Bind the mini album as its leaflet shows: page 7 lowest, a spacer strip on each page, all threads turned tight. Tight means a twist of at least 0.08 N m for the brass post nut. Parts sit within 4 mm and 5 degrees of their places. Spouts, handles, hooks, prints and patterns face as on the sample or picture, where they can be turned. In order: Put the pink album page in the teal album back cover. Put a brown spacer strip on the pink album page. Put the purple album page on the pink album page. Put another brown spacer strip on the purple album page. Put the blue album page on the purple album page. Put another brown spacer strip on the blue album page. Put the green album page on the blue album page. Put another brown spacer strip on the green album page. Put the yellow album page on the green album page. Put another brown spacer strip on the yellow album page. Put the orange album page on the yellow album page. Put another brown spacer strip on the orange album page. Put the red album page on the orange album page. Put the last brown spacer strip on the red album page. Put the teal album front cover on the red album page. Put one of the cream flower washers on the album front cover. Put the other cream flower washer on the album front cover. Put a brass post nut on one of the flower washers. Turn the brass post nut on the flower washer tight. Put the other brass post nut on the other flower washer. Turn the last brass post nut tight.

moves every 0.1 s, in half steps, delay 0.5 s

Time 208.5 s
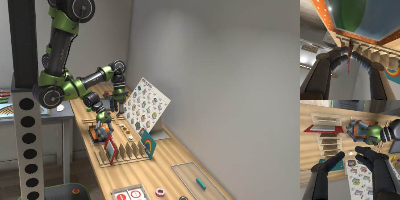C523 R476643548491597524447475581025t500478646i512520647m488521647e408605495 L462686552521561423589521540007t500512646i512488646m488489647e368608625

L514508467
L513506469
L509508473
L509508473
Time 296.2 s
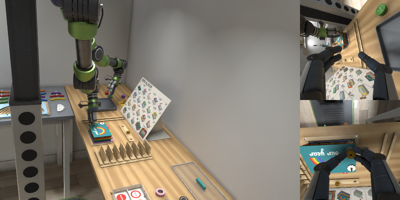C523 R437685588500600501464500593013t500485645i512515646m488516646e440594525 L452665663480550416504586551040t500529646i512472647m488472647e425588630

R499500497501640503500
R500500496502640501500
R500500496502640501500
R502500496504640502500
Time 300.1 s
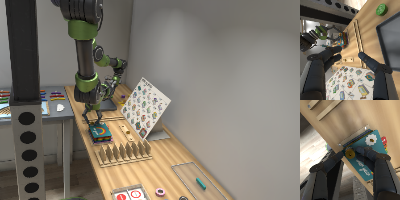C523 R437685588500600501599500513031t500475646i512523646m488523646e447601509 L452665663480550416504586551040t500529646i512472647m488472647e425588630

hold
Rt500505500i500496500m500496500
Rt500505500i500496500m500496500
Rt500505500i500496500m500496500
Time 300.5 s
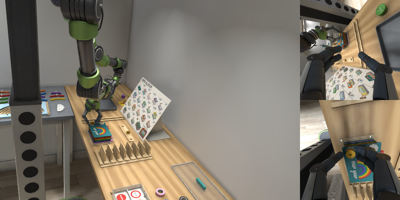C523 R437684588500600500593501537031t500475646i512523646m488523646e447600513 L452665663480550416504586551040t500529646i512472647m488472647e425588630

Rt500503500i500496500m500496500
Rt500500499i500495500m500496500
Ri500501500m500499500
Rt500508498i500496499m500497499
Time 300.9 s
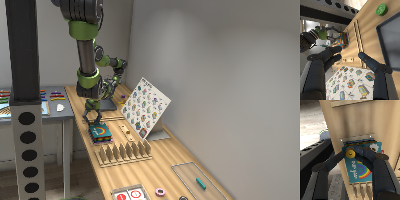C523 R437685588500600500593501537021t500481646i512519646m488519646e447599514 L452665663480550416504586551040t500529646i512472647m488472647e425588630

Rt500514495i500492497m500493497
Rt500517494i500488496m500490496
Rm500490496
R501498498501526498500i500488495m500490496
R500498500501564498500
R498498499500598500500
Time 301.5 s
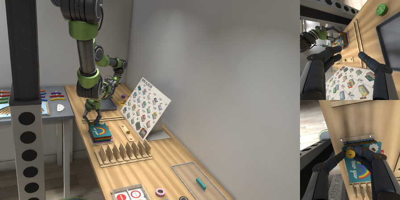C523 R437685588500600500593501537017t500482645i512517647m488516647e447599514 L452665663480550416504586551040t500529646i512472647m488472647e425588630

R498498499502616501500
R499500497502612501500
R499500497502600501500
R499500497502588501500
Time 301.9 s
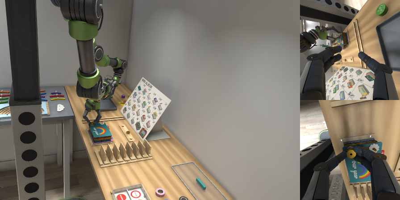C523 R437685588500600500594500535014t500485645i512516647m488515646e447600513 L452665663480550416504586551040t500529646i512472647m488472647e425588630

R499500497502582501500
R499500497503562499500
R498500495503538499500
hold
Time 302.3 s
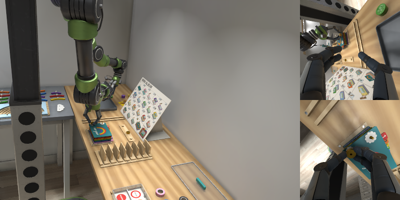C523 R437685589500600500597500475014t500485645i512516646m488515646e447603502 L452665663480550416504586551040t500529646i512472647m488472647e425588630

R498500495500504500500i500490497m500488496
hold
hold
R500502496500514500500t500516493i500488496m500485495
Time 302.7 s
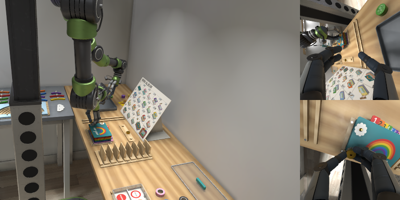C523 R437685589500600500574500433014t500485645i512515646m488516646e446604494 L452665663480550416504586551040t500529646i512472647m488472647e425588630

R500502496500530500500t500521490i500485493m500482492
R500502496500542500500i500485493m500481492
R500502496501542498500
R500502496501530498500t500522490i500486494
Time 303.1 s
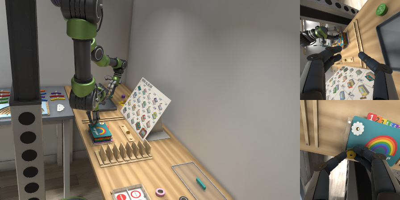C523 R437685589500600500570501428014t500485645i512515646m488516646e446605493 L452665663480550416504586551040t500529646i512472647m488472647e425588630

hold
R499500497500506500500
hold
hold
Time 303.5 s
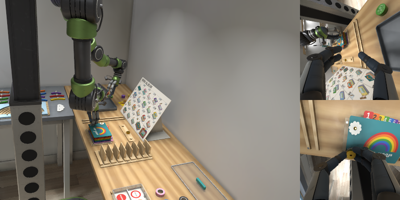C523 R437685589499600500560500420013t500485645i512514645m488516646e445605492 L452665663480550416504586551040t500529646i512472647m488472647e425588630

R500502496500516500500
R502502496500528500500t500516493i500488496m500486495
Rt500506498i500496499m500495499
Rt500499500i500501500m500501500
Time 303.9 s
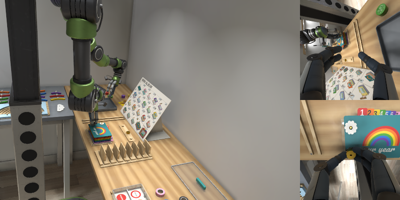C523 R437685589500600500549500413013t500485645i512514645m488516646e445605490 L452665663480550416504586551040t500529646i512472647m488472647e425588630

Rt500498500i500502500m500503500
Rt500497500i500503500m500504500
R499500497t500497500i500504500m500505500
Rt500494500i500507500m500506500
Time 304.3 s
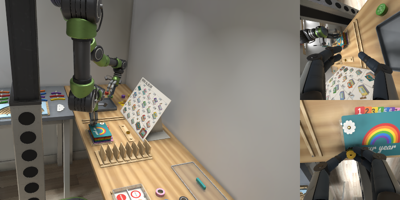C523 R437685589500600500541500409013t500485645i512515646m488515646e445605490 L452665663480550416504586551040t500529646i512472647m488472647e425588630

Ri500505500m500504500
hold
R499488497i500501501
R499468497
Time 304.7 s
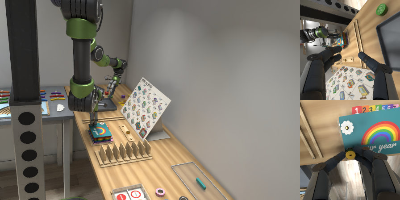C523 R437685589500600500538500408020t500481645i512517646m488518646e445605489 L452665663480550416504586551040t500529646i512472647m488472647e425588630

R513458499500494500500
R537462500500486500500
R566478502500474500500
R594496504500464500500
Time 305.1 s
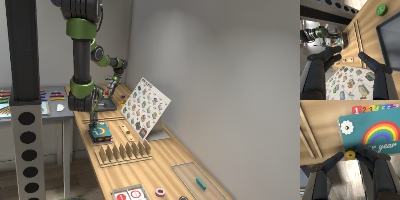C523 R437685589500600500538500408030t500476645i512522646m488523646e445605489 L452665663480550416504586551040t500529646i512472647m488472647e425588630

R609508504500458500500
R615512504500456500500
R617514505501456498500
R617514505501456498500
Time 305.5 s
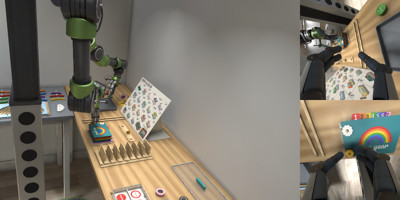C523 R441679589500600500542500409030t500475645i512523647m488523646e445605488 L452665663480550416504586551040t500529646i512472647m488472647e425588630

R617514505501454498500
R615512504500454500500
R611516503500456500500
R607522503500460500500
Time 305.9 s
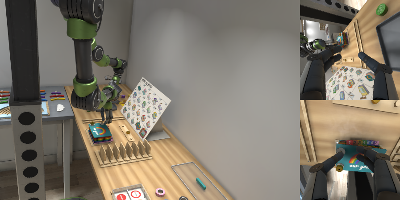C523 R459681590499600500563500422030t500475645i512523647m488523646e448604494 L452665663480550416504586551040t500529646i512472647m488472647e425588630

R584528502500468500500
R553534503500478500500
R522530498
R508520497
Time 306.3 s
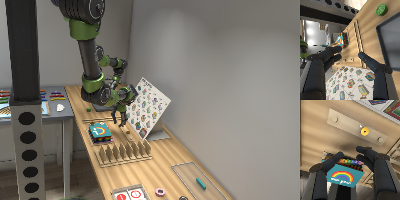C523 R479683591500600500581500441030t500475645i512523647m488523646e456602505 L452665663480550416504586551040t500529646i512472647m488472647e425588630

hold
R499500497
hold
hold
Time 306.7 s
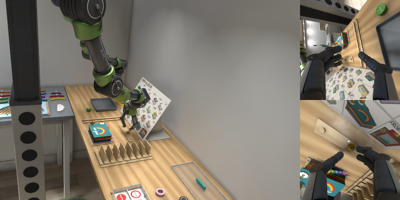C523 R492689592499600500590501456030t500475645i512523647m488523646e467596517 L452665663480550416504586551040t500529646i512472647m488472647e425589630

R497512501499500497500
R497526503
R495532502
R496528498
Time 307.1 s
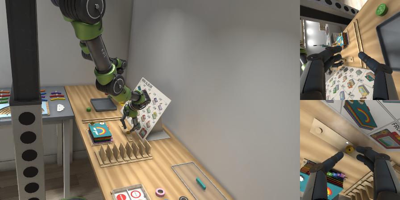C523 R493690592499600500590501457030t500475645i512523647m488523646e469594519 L452665663480550416504586551040t500529646i512472647m488472647e425589629

R498516499
R499506497
hold
Rt500504500i500495500m500497501
Rt500505500i500494500m500496501
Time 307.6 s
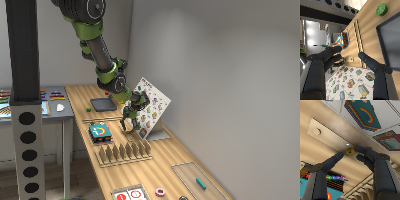C523 R492694592500600499590499457030t500475645i512523647m488523646e470592522 L452665663480550416504586551040t500529646i512472647m488472647e425589630

Ri500494500m500496500
Rt500505500i500494500m500494500
Rt500505500i500494500m500494500
Rt500505500i500494500m500495500
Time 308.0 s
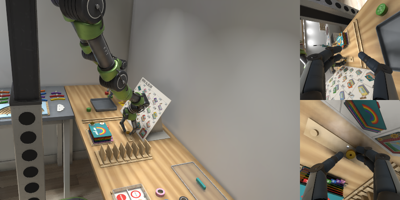C523 R492696593501600500590499457030t500475645i512523647m488523646e471590525 L452665663480550416504586551040t500529646i512472647m488472647e425589630

Rt500501499i500498499m500499499
Rt500506497i500495497m500495497
Rt500512495i500491496m500491497
Rt500515494i500488495m500489496
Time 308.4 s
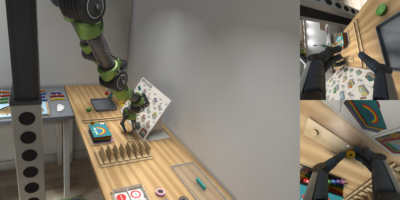C523 R492696593501600500590499457019t500481645i512516647m488518647e471590524 L452665663480550416504586551040t500529646i512472647m488472647e425589630

hold
Rm500489496
hold
hold
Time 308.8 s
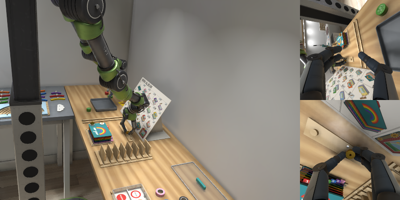C523 R492696593501600500590499457016t500482645i512514647m488516646e471590524 L452665663480550416504586551040t500529646i512472647m488472647e425589630

hold
R499486497
R499470497
R497448497
R489432495500496500500
R460432492500484500500
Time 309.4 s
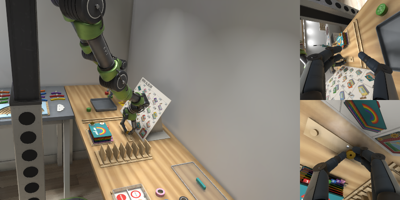C523 R492696593501600500590499457014t500484644i512514646m488516646e471590524 L452665663480550416504586551040t500529646i512472647m488472647e425589630

R428444492500472500500
R400460491500460500500
R389470491500454500500
R385474491500452500500
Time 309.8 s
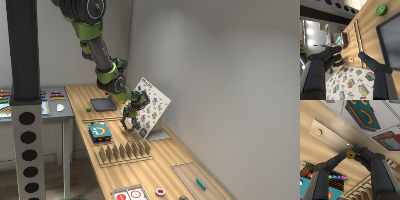C523 R492691593500600500590500457014t500484644i512514646m488516646e469593521 L452665663480550416504586551040t500529646i512472647m488472647e425589630

R385476489500452500500
R387478490500452500500
R396482489499454502500
R419494492499464502500
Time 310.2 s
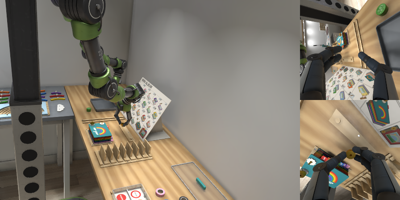C523 R480682592501600500596499473014t500484644i512514646m488516646e462598514 L452665663480550416504586551040t500529646i512472647m488472647e425589630

R444506494499476502500
R469510496
hold
hold
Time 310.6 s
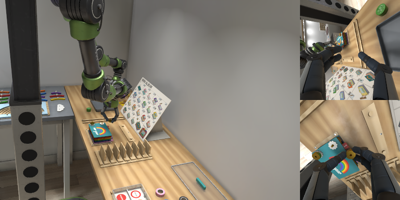C523 R459678590501600500600499505014t500484644i512514646m488516646e453600510 L452665663480550416504586551040t500529646i512472647m488472647e425588630

hold
R497502507
R494506519
R493508527
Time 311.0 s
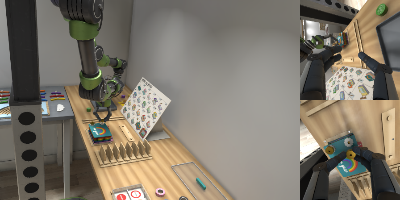C523 R452679590501600500599499515014t500484644i512514646m488516646e451600511 L452665663480550416504586551040t500529646i512472647m488472647e425588630

R494508526
R496508516
R498510506
R498512499
R499512497502498501500
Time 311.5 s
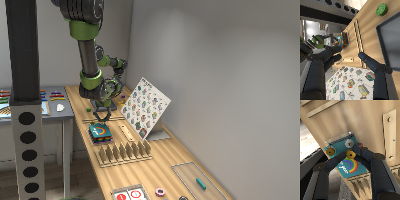C523 R451679591500600500599500515014t500484644i512514646m488516646e452600512 L452665663480550416504586551040t500529646i512472647m488472647e425588630

R499514497
R499512497
R499508497
hold
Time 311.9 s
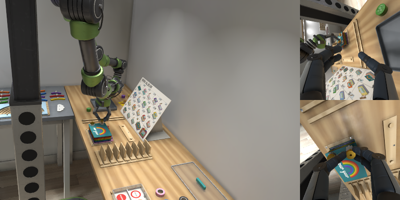C523 R450681595501600500599500515014t500484644i512514646m488516646e452598517 L452665663480550416504586551040t500529646i512472647m488472647e425588630

hold
R499500497500538500500
R501500498500576500500
R501500498500604500500
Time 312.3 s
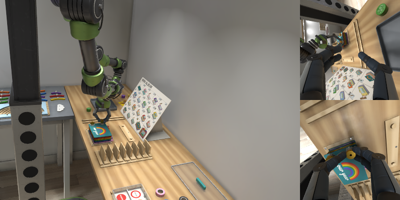C523 R450684595500600500599500516014t500484644i512514646m488516646e452597518 L452665663480550416504586551040t500529646i512472647m488472647e425589630

R501500498502612501500
R501500498502614501500
R501500498502616501500
R501500498502614501500
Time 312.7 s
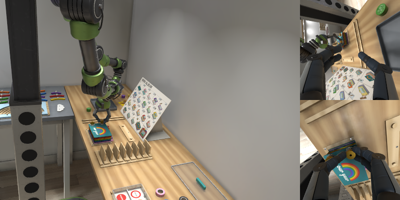C523 R450684595500600500599500512014t500484644i512514646m488516646e452598517 L452665663480550416504586551040t500529646i512472647m488472647e425588630

R501500498503614499500
R502500496503610499500
R500500496503606499500t500511496i500490496m500490496
R499500497503576499500t500505499i500496499m500496499
